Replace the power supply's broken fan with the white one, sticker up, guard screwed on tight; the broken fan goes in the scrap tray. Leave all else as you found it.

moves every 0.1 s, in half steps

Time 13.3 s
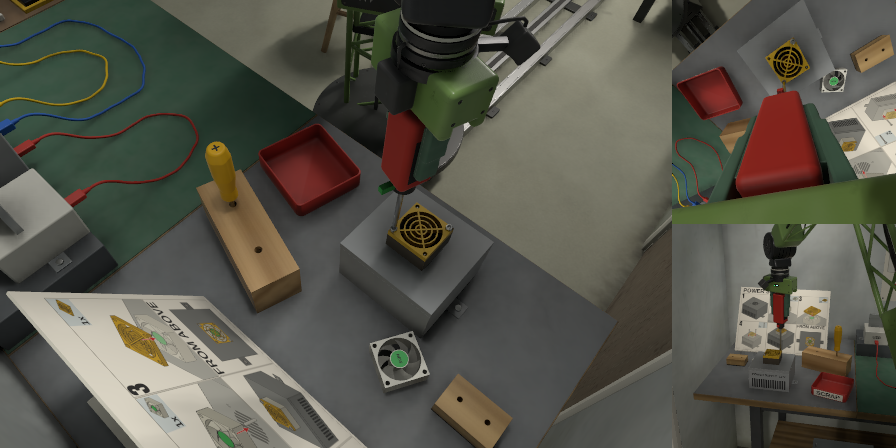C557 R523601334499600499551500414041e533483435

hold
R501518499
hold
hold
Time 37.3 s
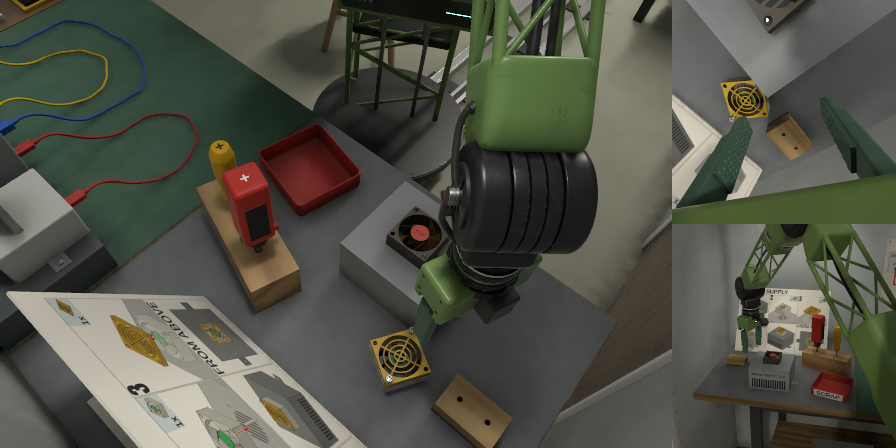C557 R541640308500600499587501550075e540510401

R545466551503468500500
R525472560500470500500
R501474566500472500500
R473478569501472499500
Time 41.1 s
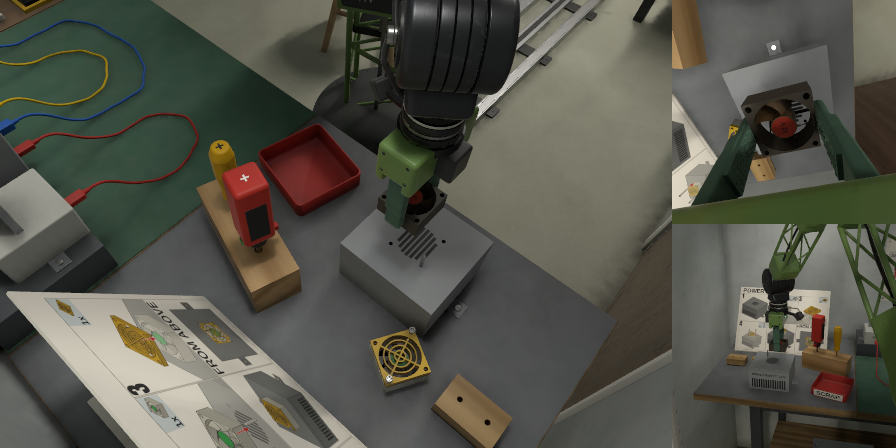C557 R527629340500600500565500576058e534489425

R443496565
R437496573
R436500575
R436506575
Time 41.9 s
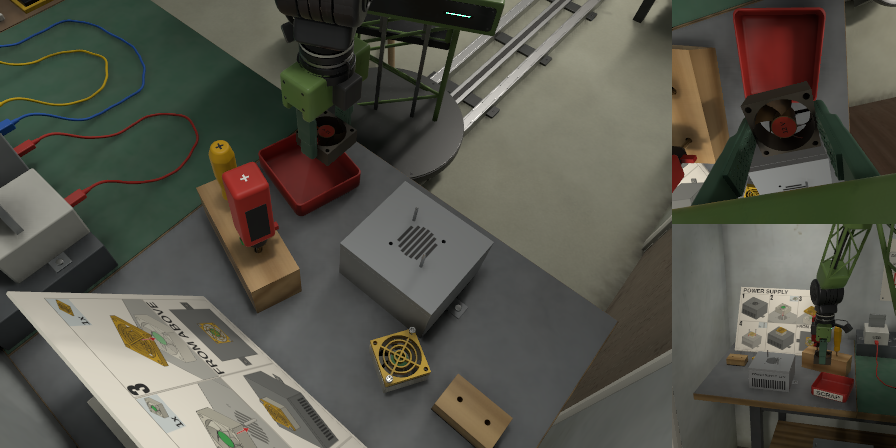C557 R499637372500600500565500576058e519481440

R457566548501500501500
R472566534
R484556521
R491540511
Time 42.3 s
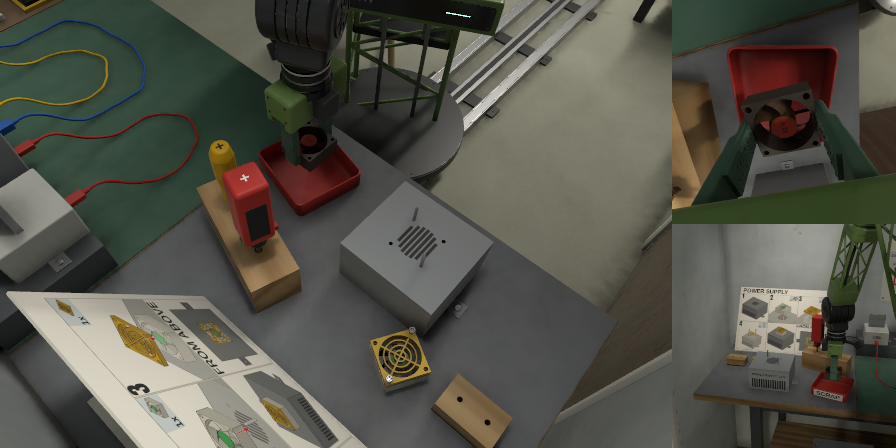C557 R494650378499600500565500576058e512486434

R496526504
R500510500
hold
R500500500
hold
R500502500
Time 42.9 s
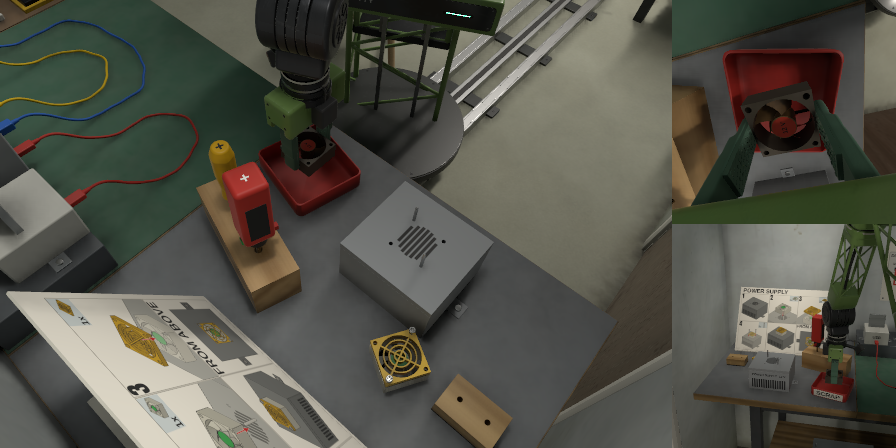C557 R493653378499600500565500576058e511488431

R500510500
R499522499
R499538499
R501546499
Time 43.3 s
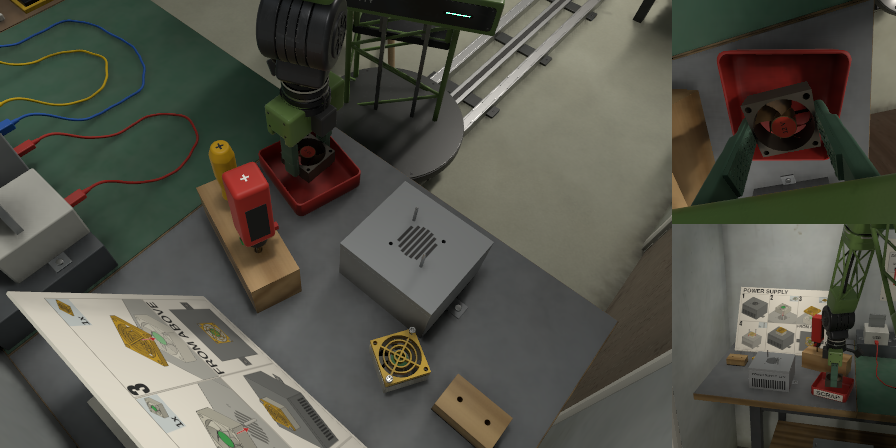C557 R493657378499600501565500576058e509491427

R500538500
R500522500
R501510501
R500504500500500500510
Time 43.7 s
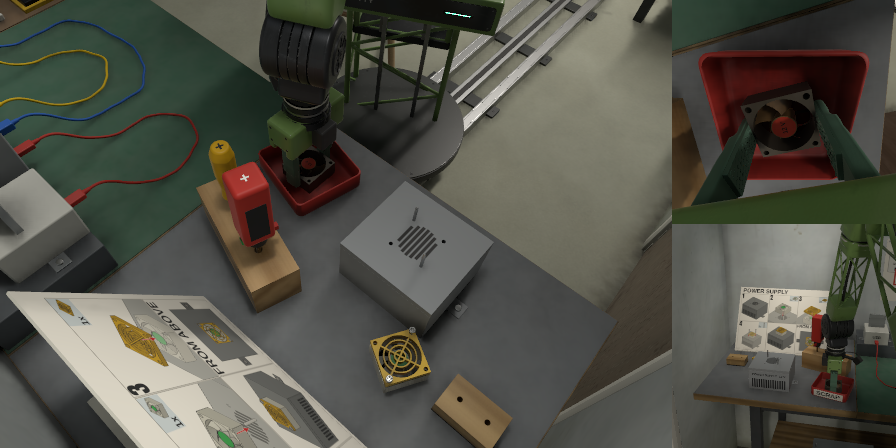C557 R493663378499600500565500576058e508495423

R500502500
hold
R500500500
hold
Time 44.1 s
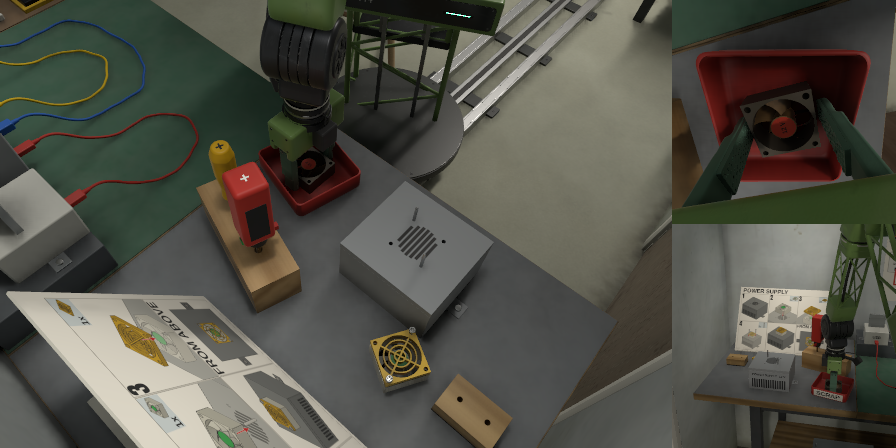C557 R493664378499600501565500576068e508495423

hold
hold
R500490500500500500507
R500476500
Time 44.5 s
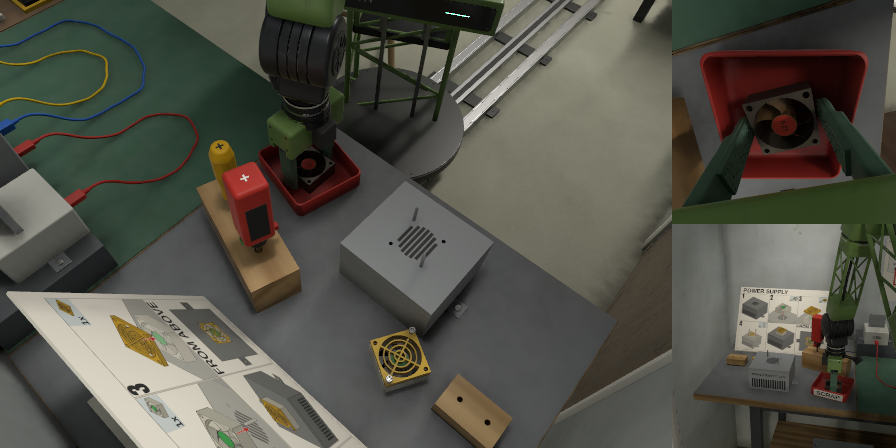C557 R493662378499600500565500576071e508494424

R500454500
R501434499
R504414490500502500500
R509402480500504500500
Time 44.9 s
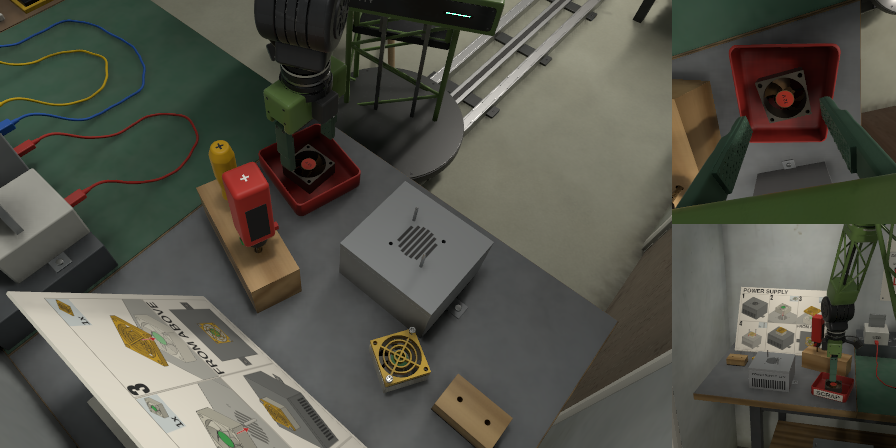C557 R494646377499600500566500575075e512486434

R511400472501506499500
R514402463500508500500
R519408451500510500500
R523410444500510500500
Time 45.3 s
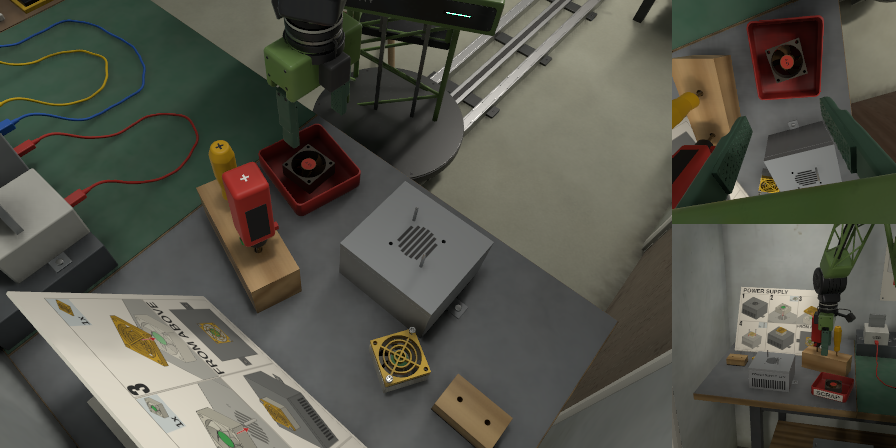C557 R498624368499600501571500570075e518479445

R524418436500512500500
R529424432500514500500
R532432424499514499500
R532440418499514499500
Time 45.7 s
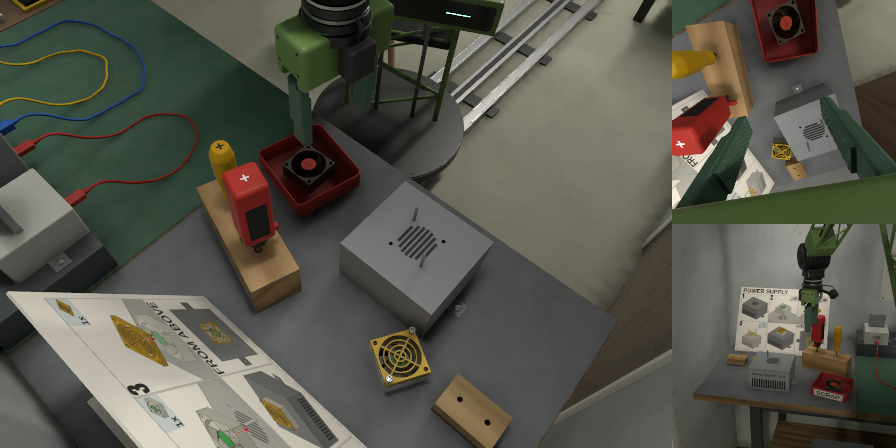C557 R504607352500600500578500563075e523478445

R536446414500516500500
R537454410500516500500
R539466405500516500500
R539476403499516499500
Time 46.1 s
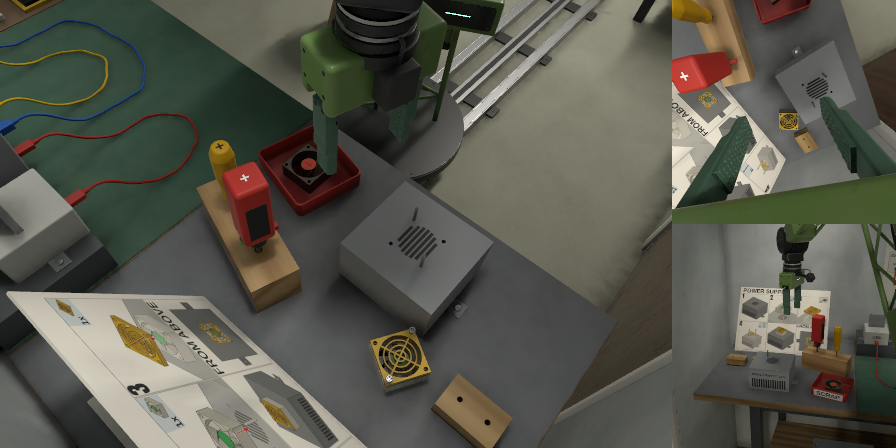C557 R512597332500600501585500552075e527482436

R542488400499516499500
R539498400500516500500
R539510403500514500500
R537520413499512499500
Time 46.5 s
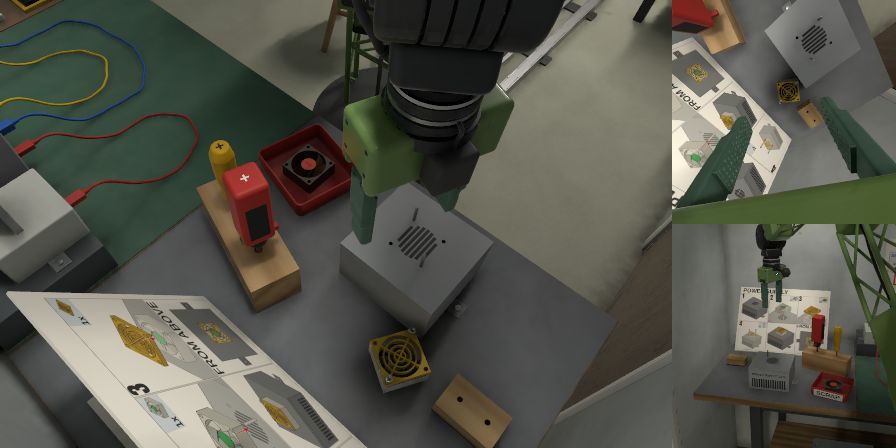C557 R521597311500600501591500542075e531493420

R529540432497510500500
R520562449499510501500
R512582466500510500500
R509600480499510499500
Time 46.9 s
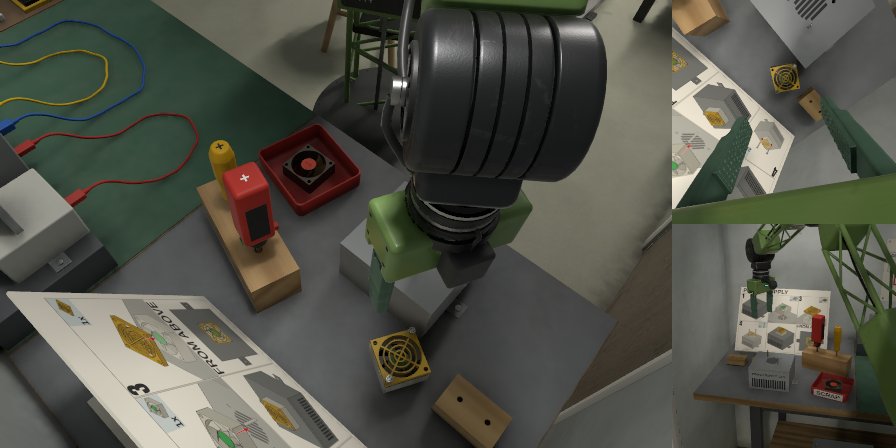C557 R525612301500600501594500535075e533503408

R504608490497508500500
R501608496499506501500
R501606499500504500500
R501600499
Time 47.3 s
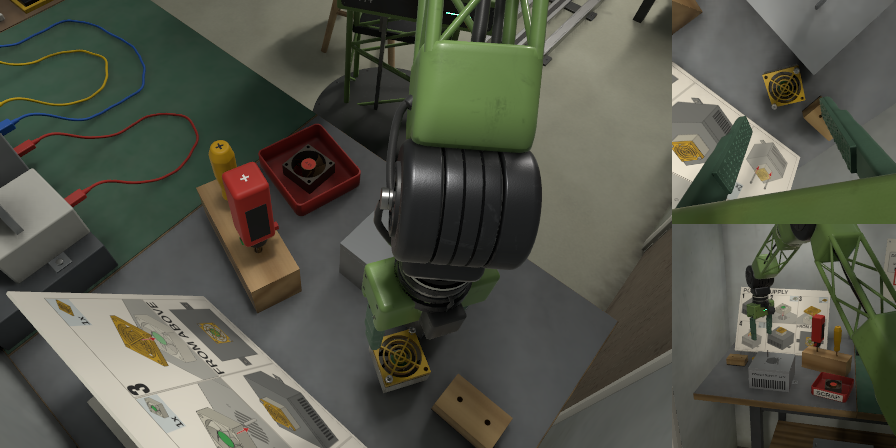C557 R526636300500600501595500531075e533512400

R500582500
R500564500
R500548500
R500540500
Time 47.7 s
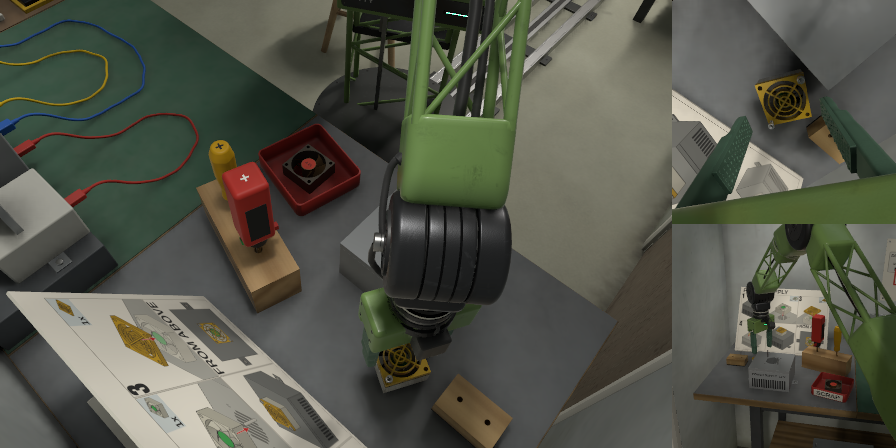C557 R526650300500600500595500531075e532518394

R500524500
hold
hold
R500508500
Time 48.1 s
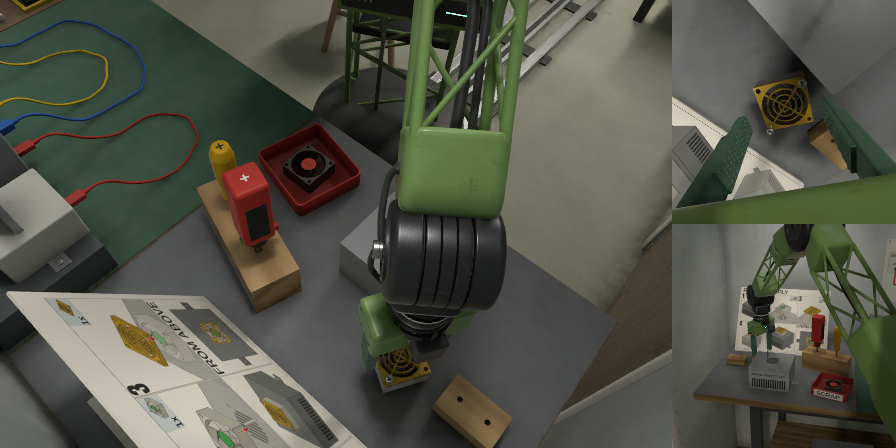C557 R526652300500600500595500531075e532520393

R501518501
R501532501
R501542501499502499500
R501544501
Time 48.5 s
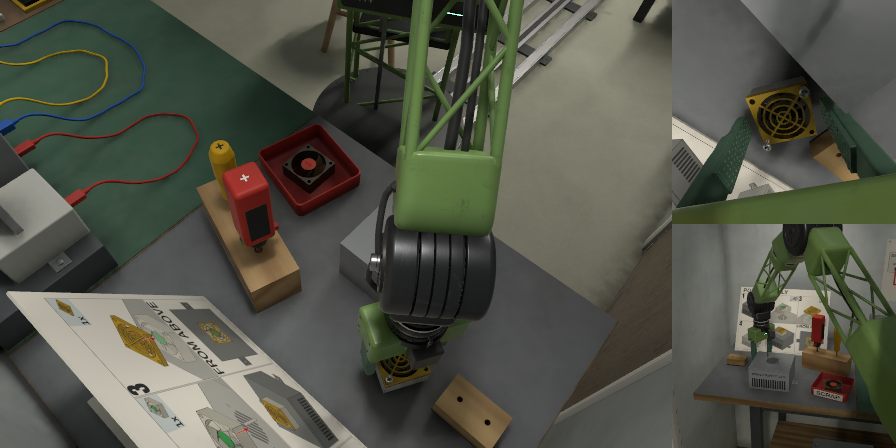C557 R526659300500600500595500530075e532523391

R500536500500500500500
R500522500
R500512500500500500474
R500506500
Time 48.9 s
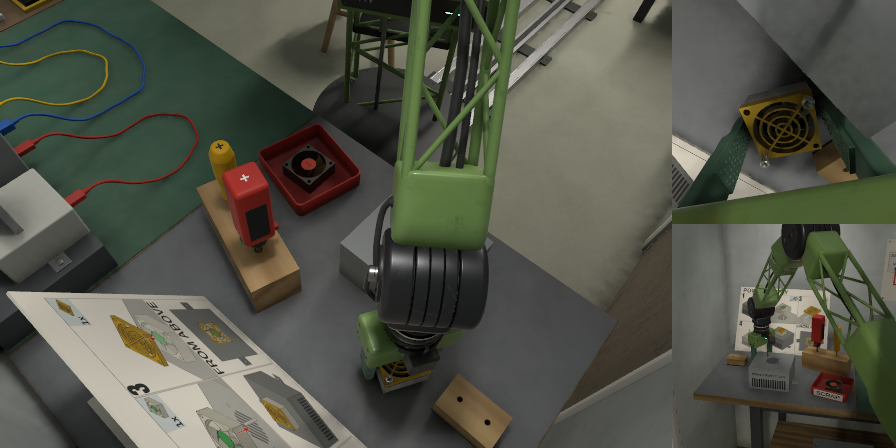C557 R526664300500600500595500531069e532526388

R500504500
hold
hold
R500502500
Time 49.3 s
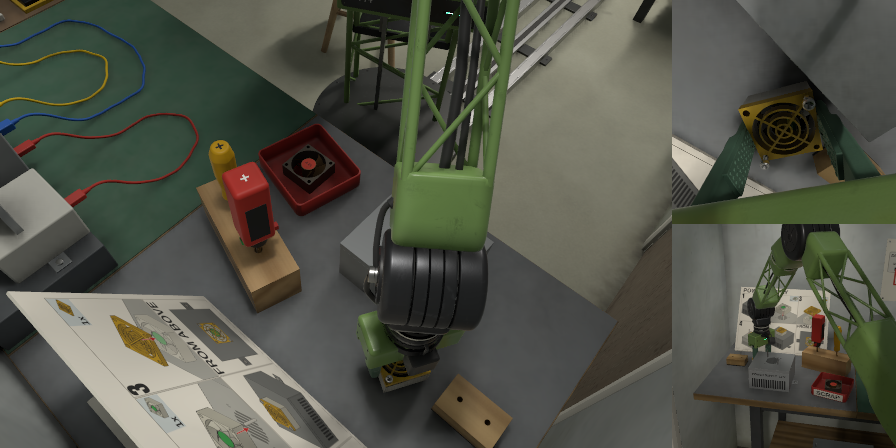C557 R526664300500600500595500531059e532526388

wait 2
R500492500
R500480500
R500458500
R500440500
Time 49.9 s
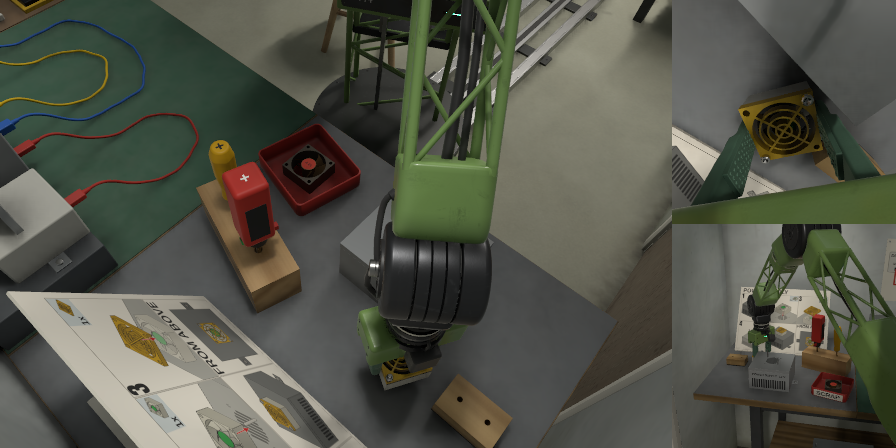C557 R526659300500600500595500531059e532523390

R500420500
R500412500
R500418500
R500434503
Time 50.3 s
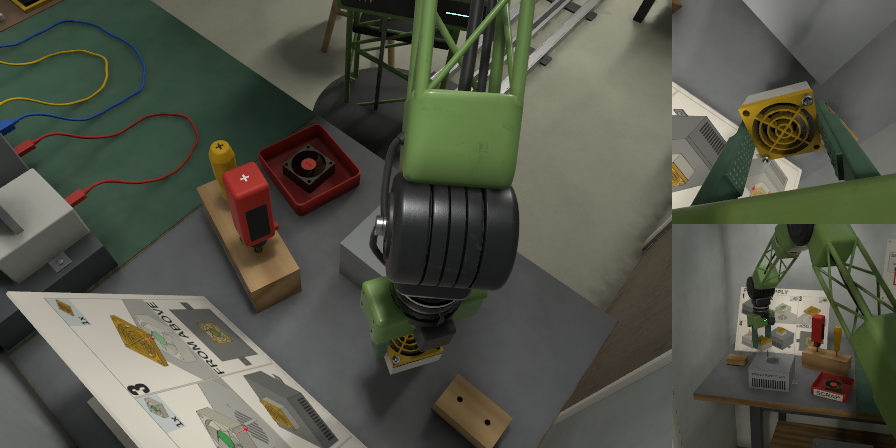C557 R526641301500600500595500531059e532515397

R501452510500506500500
R504466521500512500500
R505478528500520500500
R505484534500528500500
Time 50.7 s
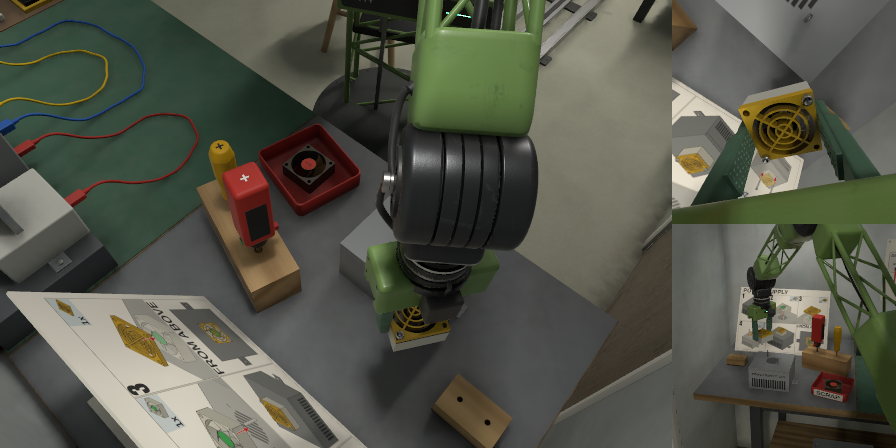C557 R527633305500600499598500522059e533509403

R505490534501532499500
R505492531501532499500
R505494528501534501500
R505494528501534501500
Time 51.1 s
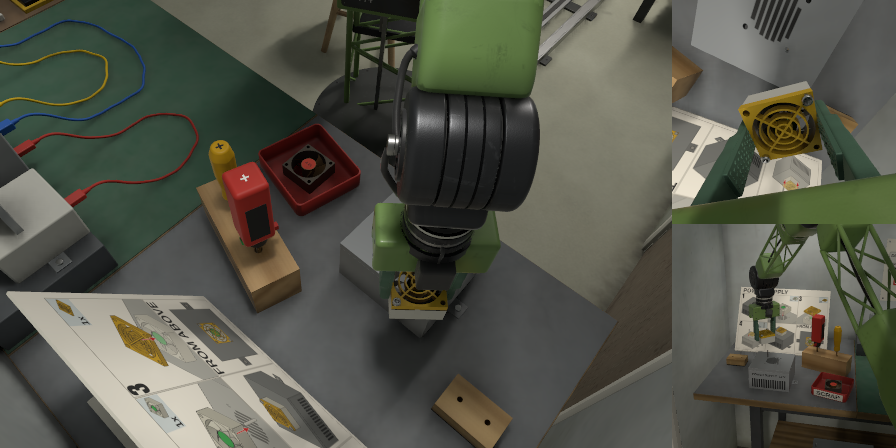C557 R528631312500600500600500496059e534504407

R505494528500534500500
R503496528500534500500
R504498527500534500500
R506498525500536500500
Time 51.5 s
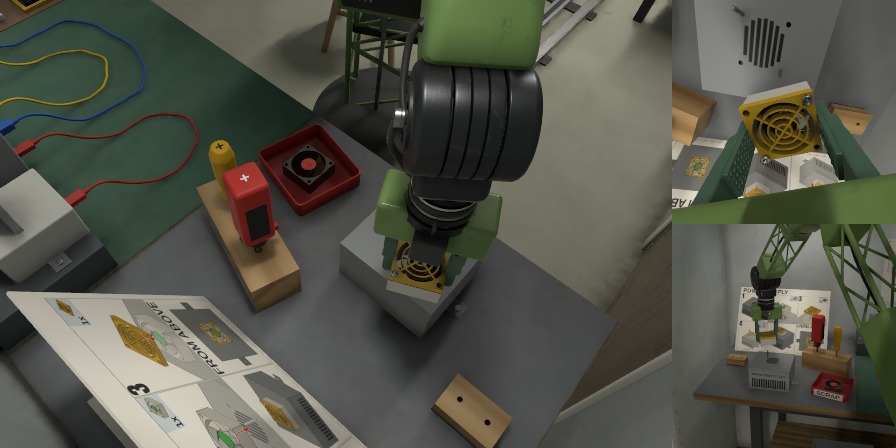C557 R529631318500600500595500470059e534500412

R505496528500536500500
R505498531501534499500
R505500534501532499500
R507502538500532500500
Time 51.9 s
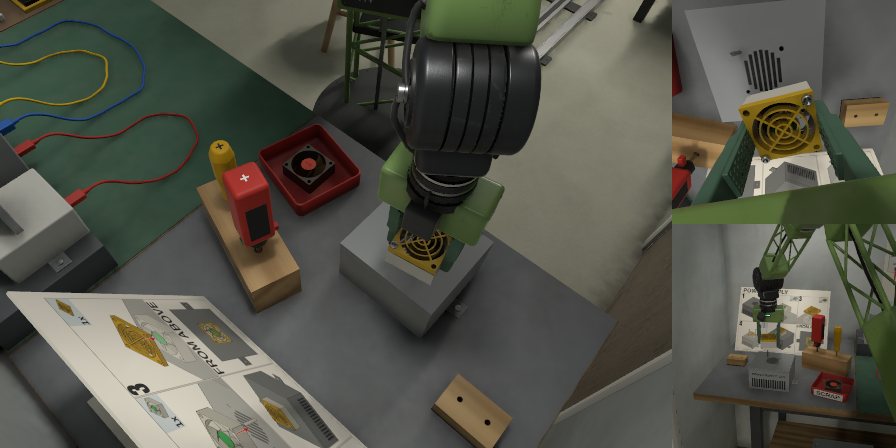C557 R530631325500600500584500446059e535497416

R508502542500526500500
R508506542500518500500
R505510534
R504510521
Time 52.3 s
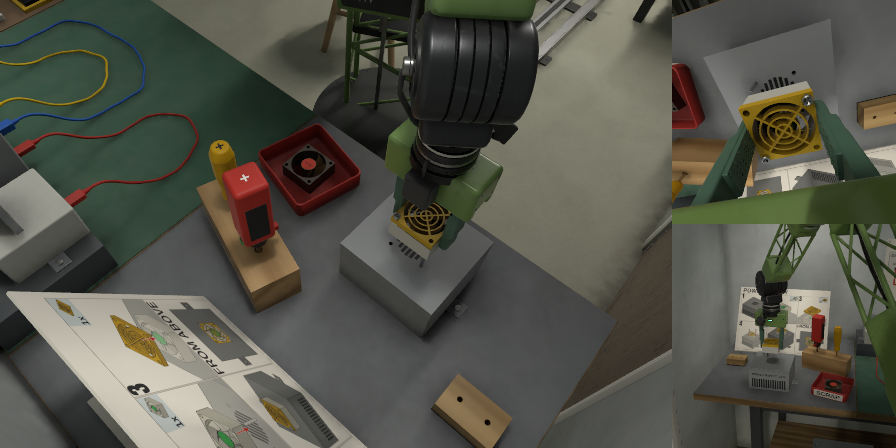C557 R532632333500600500575500434059e536493420

R501506510
hold
R499498499500502500500
hold
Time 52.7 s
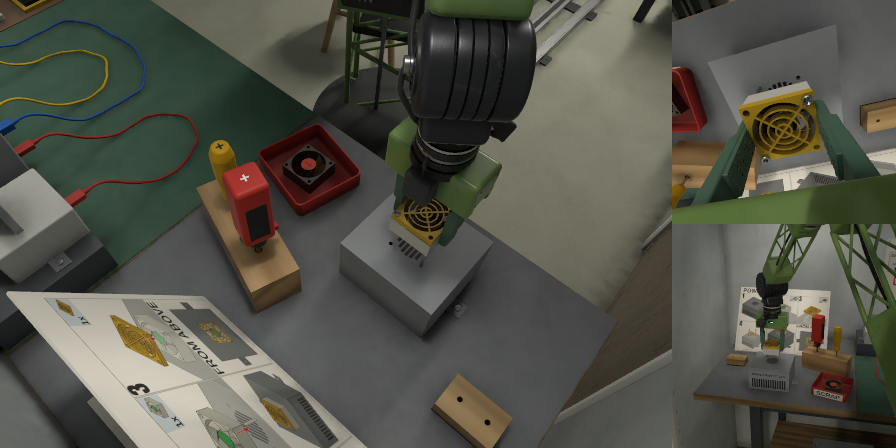C557 R532633335500600500575500434059e536493421

R500500500
hold
R501504501
R501506501500498500500
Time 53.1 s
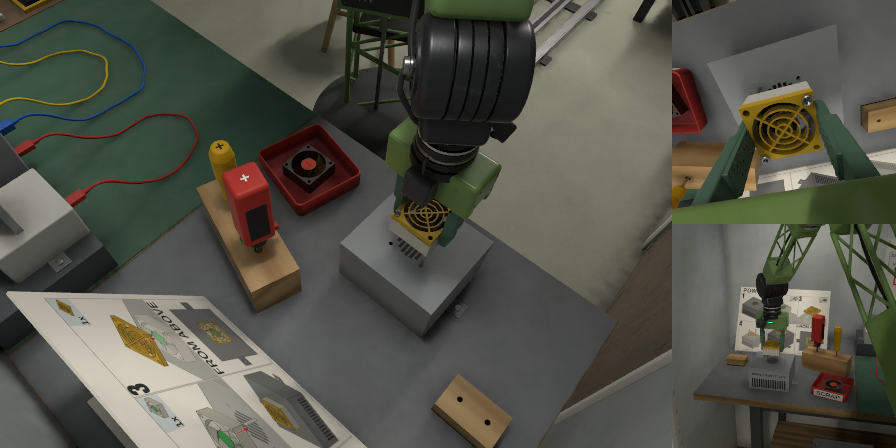C557 R532634335500600500575500434059e536493420

R500508500
R500506500
R500508500
R500510500
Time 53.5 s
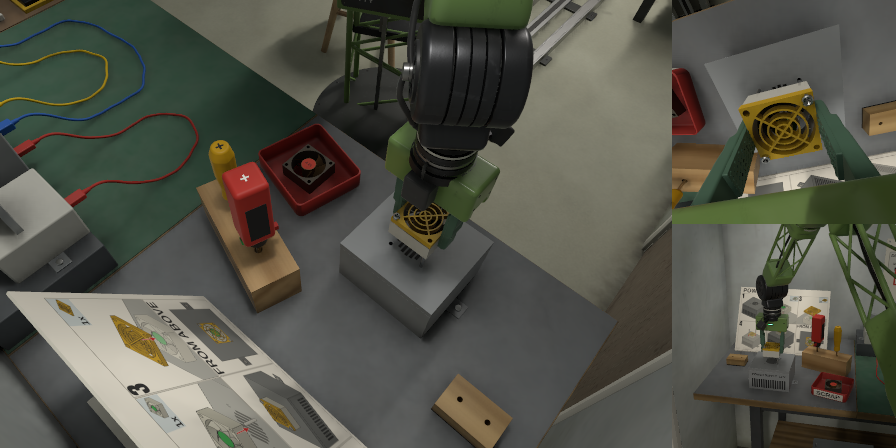C557 R532635335500600500575500434059e536493420

R500516500
R500520500
R500520500
R500518500
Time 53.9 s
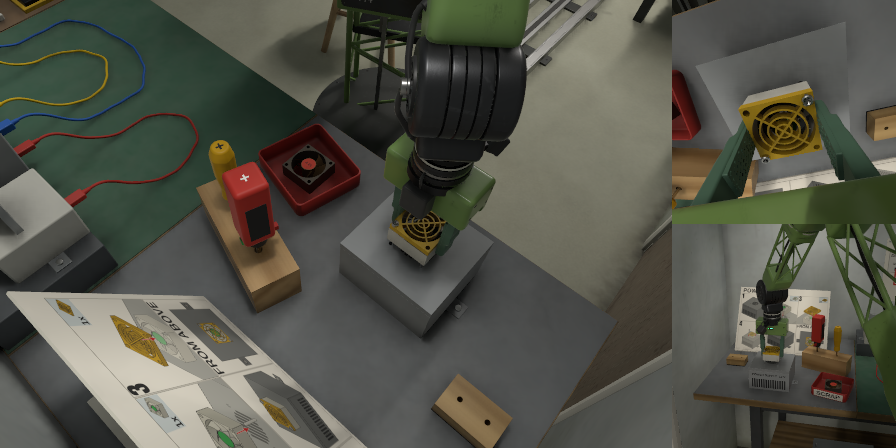C557 R532639335500600500575500434059e536495417

R500514500
R500510500
R499508501
R499508501
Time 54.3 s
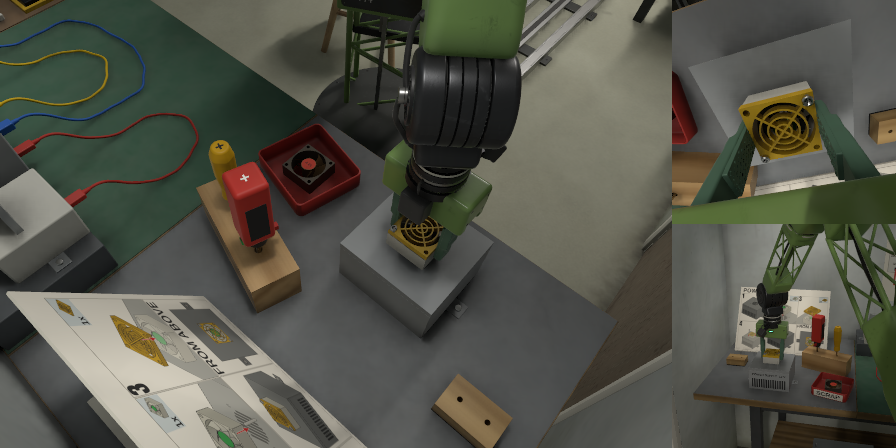C557 R532642335500600500575500434059e536496416

R499506501
R500502500500500500517
hold
hold
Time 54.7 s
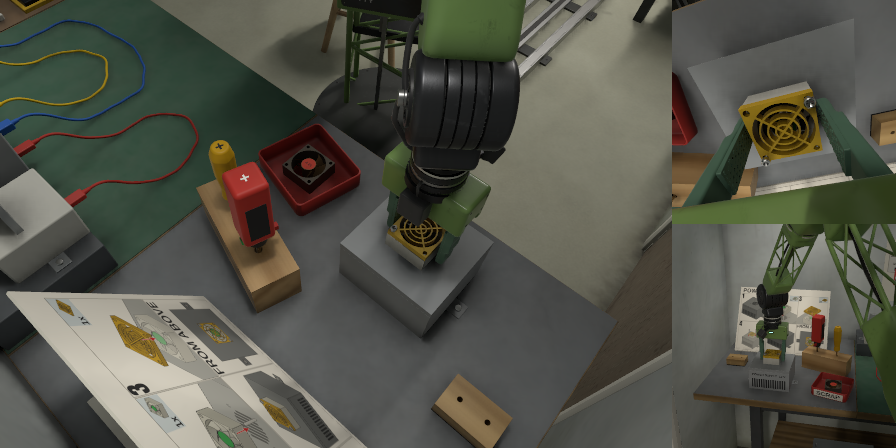C557 R532643335500600500575500434075e536497416

hold
hold
hold
R500490500
R500478500
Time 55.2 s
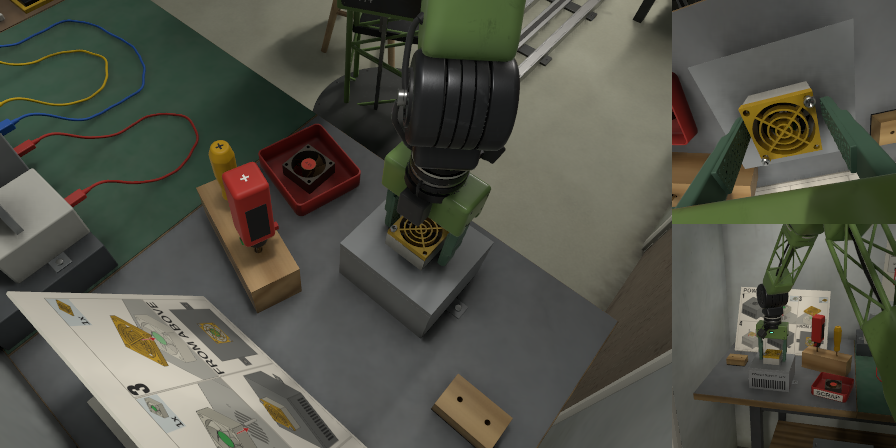C557 R532642335500600500575500434076e536496416

R500456500
R499438499
R489424500500502500500
R475418500501506501500
